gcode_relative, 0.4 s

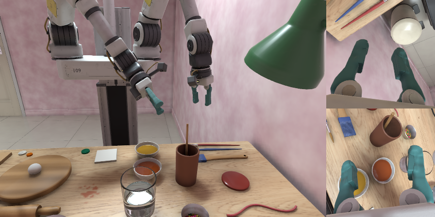R 421 208 186, 54 53 -65, 81 -11 58, 72. L 337 369 179, -5 13 -99, -76 -65 -5, 34. Camera 956 170 380, -93 9 -35, 9 100 1

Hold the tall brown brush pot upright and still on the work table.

T1 G91 G1 X8.4 Y15.9 Z-27.9 A15.9 B5.1 C-15.9 S72.0
T2 G91 G1 X6.9 Y5.1 Z-40.9 A-0.2 B1.3 C-12.8 S22.7
